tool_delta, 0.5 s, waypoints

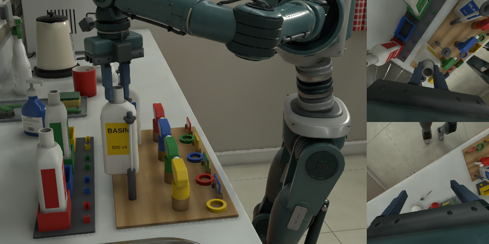R 6 251 1557, 0 100 0, -14 0 -99, 110. L -140 337 972, 0 100 1, 82 -1 57, 26. Base. Camera 569, 0 38 92, 100 0 0

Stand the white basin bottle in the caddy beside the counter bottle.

R500500500 L572471469500500549476
